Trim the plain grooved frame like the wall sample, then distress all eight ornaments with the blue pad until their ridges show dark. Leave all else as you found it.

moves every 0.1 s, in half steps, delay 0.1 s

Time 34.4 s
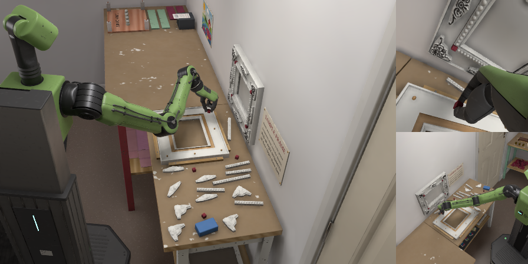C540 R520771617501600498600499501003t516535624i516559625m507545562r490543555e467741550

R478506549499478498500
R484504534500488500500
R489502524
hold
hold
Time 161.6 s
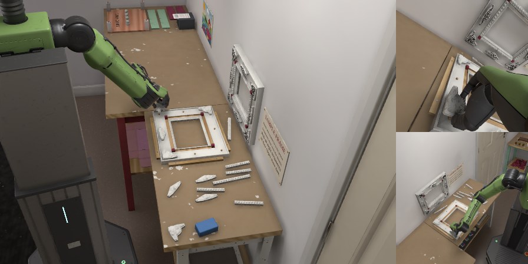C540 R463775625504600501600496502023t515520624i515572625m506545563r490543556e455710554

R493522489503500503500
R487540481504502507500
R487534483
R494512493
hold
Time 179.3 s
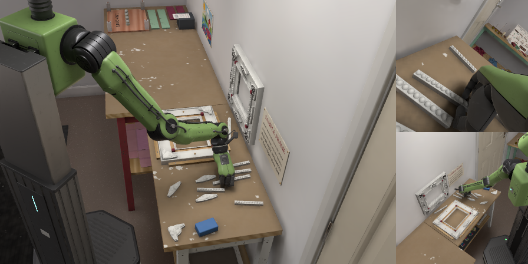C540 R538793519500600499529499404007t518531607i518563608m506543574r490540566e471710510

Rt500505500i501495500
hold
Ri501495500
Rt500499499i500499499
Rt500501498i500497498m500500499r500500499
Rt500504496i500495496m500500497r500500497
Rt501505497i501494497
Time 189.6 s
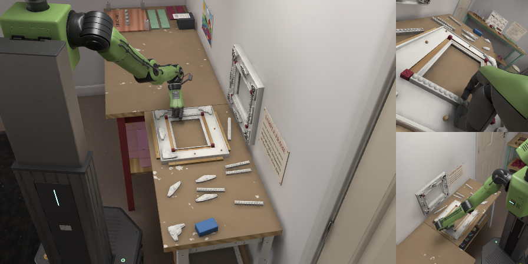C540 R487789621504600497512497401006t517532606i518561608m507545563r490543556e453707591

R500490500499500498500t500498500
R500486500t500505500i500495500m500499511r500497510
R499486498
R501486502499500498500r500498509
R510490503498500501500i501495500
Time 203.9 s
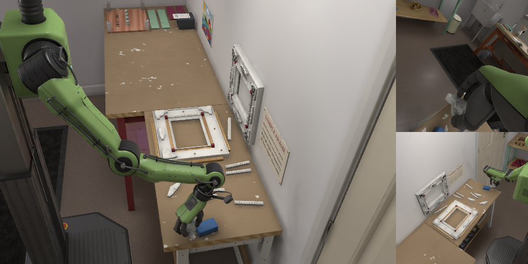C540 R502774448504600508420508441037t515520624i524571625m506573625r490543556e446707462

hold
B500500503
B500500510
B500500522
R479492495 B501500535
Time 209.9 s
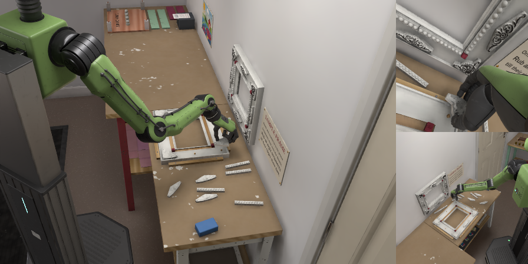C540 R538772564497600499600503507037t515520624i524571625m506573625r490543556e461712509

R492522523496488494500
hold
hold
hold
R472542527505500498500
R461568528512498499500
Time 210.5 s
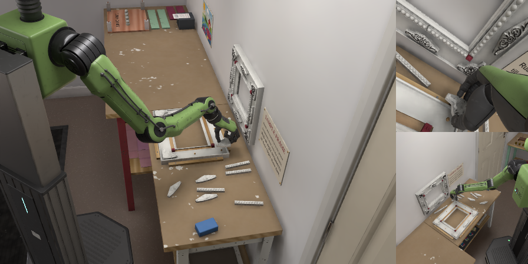C540 R538773564499600498599502511037t515520624i524571625m506573625r490543556e460713508

R461562526
R476530524504500497500
hold
hold
R482516520499500497500
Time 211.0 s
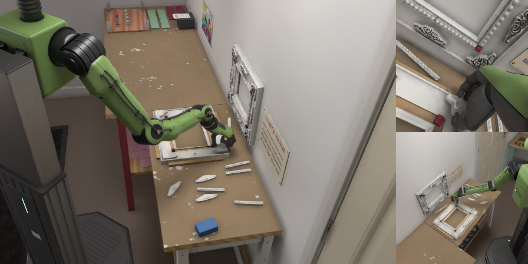C540 R535781565498600504599501513037t515520624i524571625m506573625r490543556e458714508

R480518519
R480520519498500499500
R482520520
R484520521
hold
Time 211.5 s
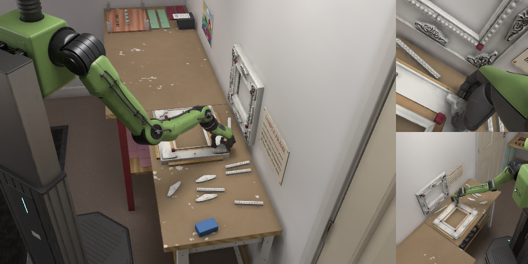C540 R534782564498600504599502513037t515520624i524571625m506573625r490543556e458714508

R484518521
R484518521
hold
hold
R482514520t501514497i499494499m500494499
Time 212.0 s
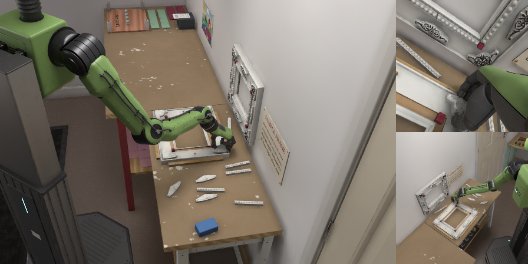C540 R535783565498600504599502513037t515520624i524571625m506573625r490543556e458714509

Rt500505500i500498500m500498500
R484512521t500499500i500501500m500501500
R484512521t500498500i500502500m500502500
Rt500497500i500503500m500504500
R484512521499500497500t500496500i500504500m500504500
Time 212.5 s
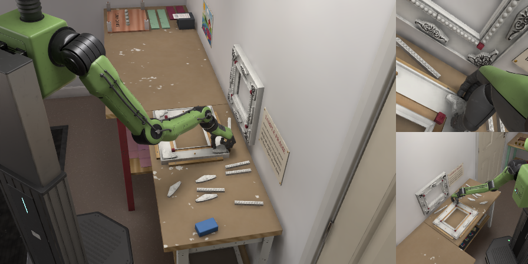C540 R535783564498600504599502513042t515517625i524574625m506575625r490543556e458714508

R484504521m500504500
R484498521t500498500i500503500m500502500r500499502
R483494523496500498500r500499505
R483494523494500499500t500501500r500499506
R483498523i500501500r500499505
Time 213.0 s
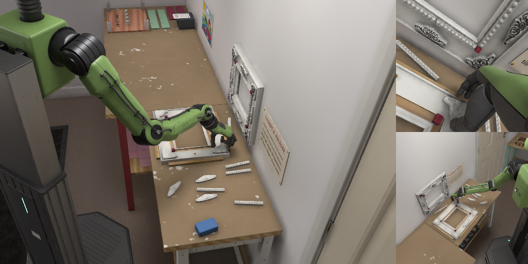C540 R535779564498600502599501514049t515514625i524578625m506579625r490542560e458714507

Rr500499505
Rr500499504
hold
Ri500501500
Rt516507500i501511500m500504501r500499502
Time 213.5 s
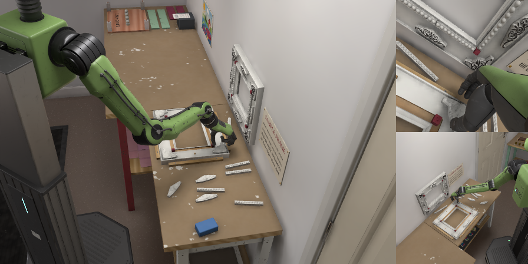C540 R534778564498600501599502514048t515515625i524578625m506579625r490541565e458714507

Rt542528493i502533495m500521502r500498516
Rt553551477i502551483m500544498r497525548
Rt538566460i502549476m499562482r493576548
Rt505565454i501529481m498548480r493599520
Rt487544468i500514488r495584485
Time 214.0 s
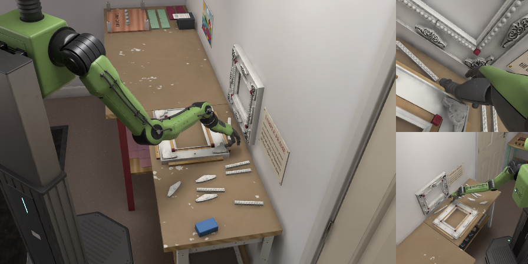C540 R534778564498600501599502514035t570591582i527637604m505644611r483621616e458714507

Rt490519485i500507493m499510491r499532485
Rt494501501i496494506m500498501r500507494
Rt497486510i491463524m499459517r501476514
Rt488472514i491429528m500413503r504429510
Rt476460509i495419516m502405467r507406476
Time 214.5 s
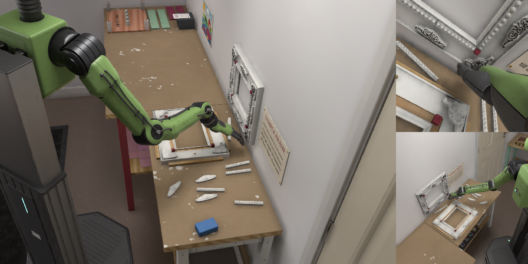C540 R534778564498600501599502514002t556589585i518608623m503606625r484613618e458714507

Rt468456497i499444503m503438454r506427449
Rt473468493i500474497m502479466
Rt484481496i500493498
Rt494495497i500497499m500499494r500500494
R484516519t497498497i501495499m500500495
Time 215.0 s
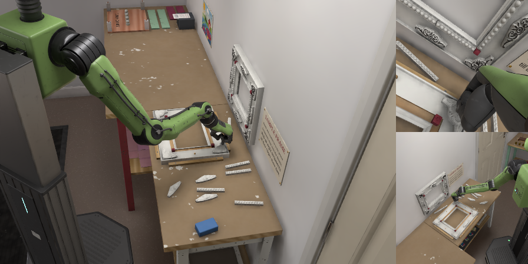C540 R534778564498600501599502514000t523545583i517551625m506543579r490540567e458714507

R487522509497500496500
R488530501i500497499
R489530506
R487528514499500497500
R484528519
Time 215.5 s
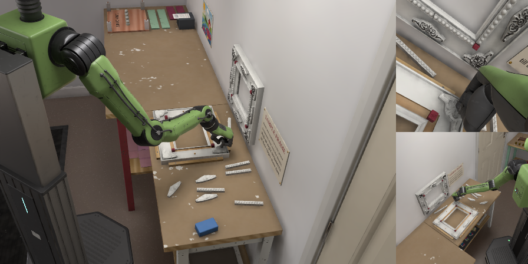C540 R536781562499600501599501515000t521544580i518545624m506544575r490540566e458714506

R482530520498500499500
R482536520498500499500i500502501
R483540518
R481540518
R478538519497500501500i499505502
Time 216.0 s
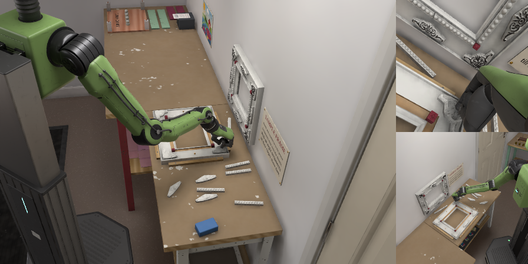C540 R536782562500600502599500516000t521544580i518543623m506544575r490540566e459714507

R478538519i499506502
R477538520i499507502
Ri499506502
hold
R482534520i499506502
R482516520498502499500i499507502
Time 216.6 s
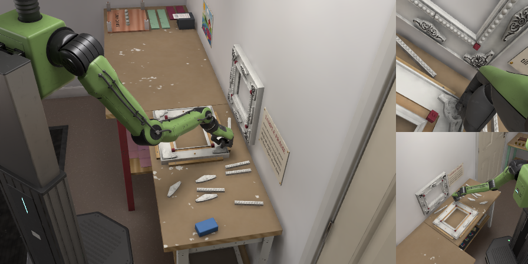C540 R536781562500600501599500516000t521544580i518545623m506544575r490540566e458714507

R484496521497502497500
R488494521i499507502
R486500520i499504501
R480510519499500497500i500502501
R483512518i500499500
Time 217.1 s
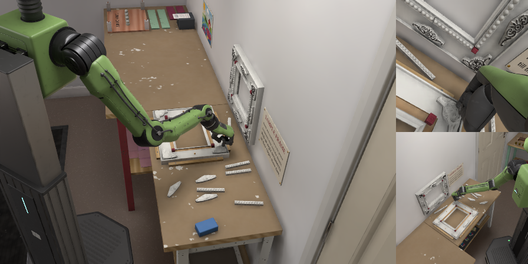C540 R536779562501600501599499516000t521544580i517549625m506544575r490540566e459714505

hold
R484516521
Rt500500508i499509502m500500504
Rt498492529i500528505m499505522
Rt496467543i503546503m499525542
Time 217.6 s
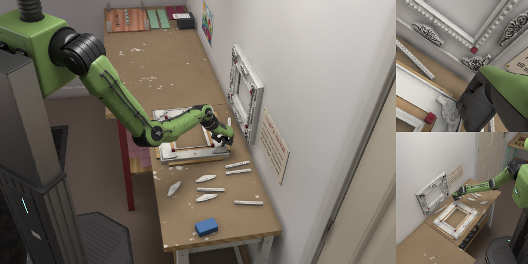C540 R536779562501600501599499516000t520544589i517555626m506543581r490540566e458714505

R484514521t495449535i506548499m500549544
Rt497453516i506535495m501552529
Rt498470501i504517496m501538509
Ri502507498m501521501
hold
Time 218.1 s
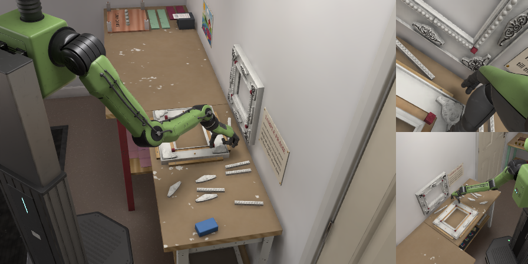C540 R536779562501600501599499516096t515489623i523605625m506601625r490540566e458714505

hold
R484502521501506498500t500506501i500497501m500497500
R482488516501510498500t500511501i500489501m500488500
R480480500500520500500t500514501i500489501
R478480485499528502500t500513500i500488500m500488500
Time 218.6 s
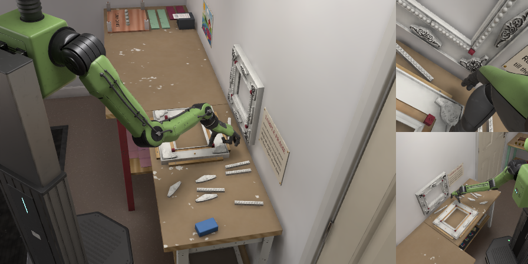C540 R535775561501600501599499512087t515496624i523598626m506599625r490540566e459713502

R476488476499534502500t500512500i500490500m500488500
R476498471498536504500t500513500i500489500m500488500
R476506471496538503500t500514500i500489500m500488500
R476508471497538501500t500511500i500489500m500488500
R475510473497538501500t500503500i500489500m500495500
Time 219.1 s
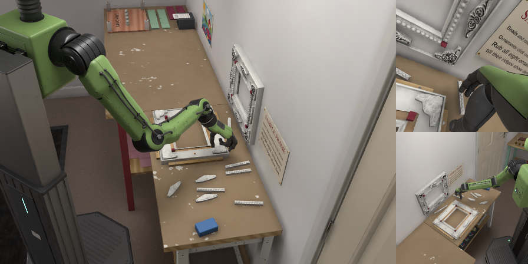C540 R532770548498600501598503478047t515518624i523580626m506579626r490540566e460711495

R478512472498538499500t500502500i500495500m500495500
R477512474498536499500t500499500i500499500m500499500
R477514474496536498500t500505499i500499499m500496499r500500499
R478512476496536498500t500502500i500498500m500498500r501500500
R479514475495538497500t500504499i500496499m500497499r500500499
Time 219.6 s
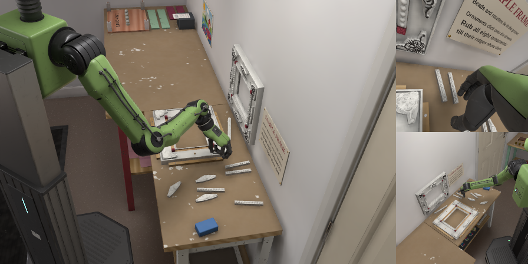C540 R529770537498600501587503450039t515520624i523574625m506574625r490540566e460710490

R479514475495538497500t501509499i500494500m500495499r500501498
R480516477495536497500t500499500i501500500m500500501r499500500
R480516477493536497500m500501501r500500501
R481516475494536495500t499495501i500503500
R481520474494536495500
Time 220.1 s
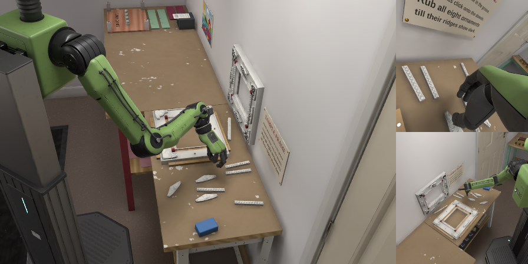C540 R525770526500600498566499425035t515522624i524572625m506572626r490540566e459710489

R483524475494536495500
R484534482495530496500
R486538491497524496500
R490530502
hold
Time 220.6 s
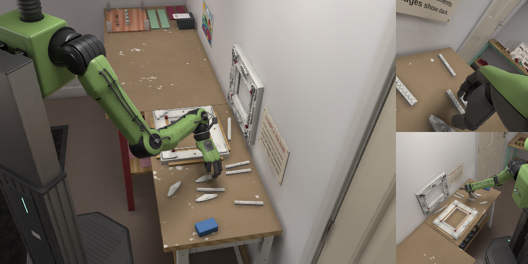C540 R522776517502600495544494410037t515521624i524573625m506572626r490540566e458711490

hold
R497510516
B499500499
B495500489
B489500474
R495510511 B484501461
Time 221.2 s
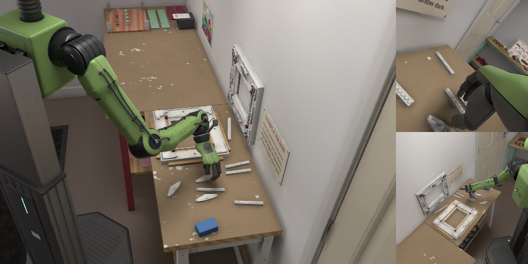C540 R521776514502600494542494410037t515521624i524573625m506572626r490540566e456711485

R495508507 B484501463
B490500478
hold
R507512523
hold
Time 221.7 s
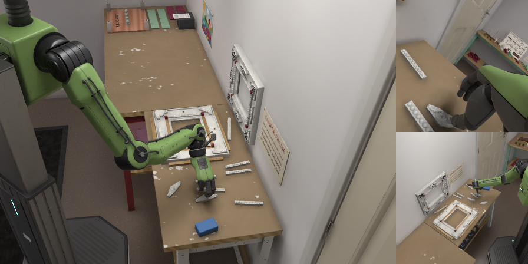C540 R517776495502600494534494406037t515521624i524573625m506572626r490540566e452711476

hold
hold
hold
hold
R501510515
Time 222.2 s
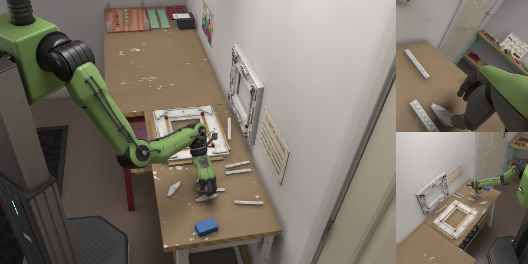C540 R518776496502600494535494406037t515521624i524573625m506572626r490540566e452711476

hold
hold
R491532514504500499500
R490554518506500500500
R490546516
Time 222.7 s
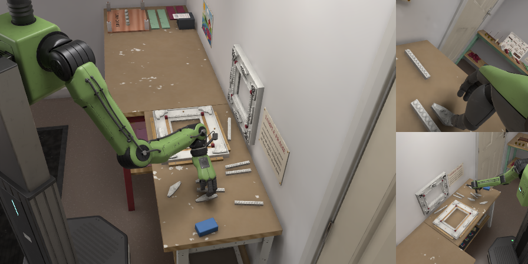C540 R517780497501600496535496406037t515521624i524573625m506572626r490540566e451712477

R497522514503500499500
hold
hold
hold
hold
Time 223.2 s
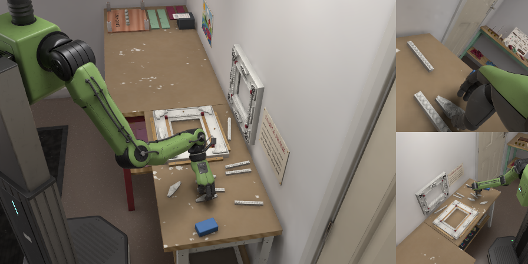C540 R517783497501600498535498406037t515521624i524573625m506572626r490540566e450713477

R499516510
R500524511499500502500
R500526511501500503500
R500524513
R499522510
R499520510
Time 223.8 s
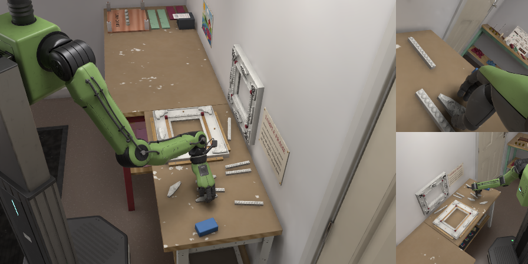C540 R517787497500600499535500406037t515521624i524573625m506572626r490540566e450713479

R499514510500500500500
R499512510t500505500i500497500m500495500
Rt500506500i500496500m500494500
R499510510t500506500i500496500
Rt500505500i500496500m500494500
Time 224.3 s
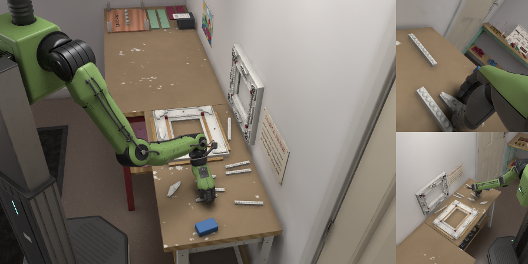C540 R517788497499600500535500406029t515525625i524570625m506568626r490540566e450714480

Rt500500499i500496501m500499500
Ri500496500
Rt500503500i500500499m500497499
Rt501510498i500499499m500494498r500500499
Rt502517496i499496498m500492497r500500497
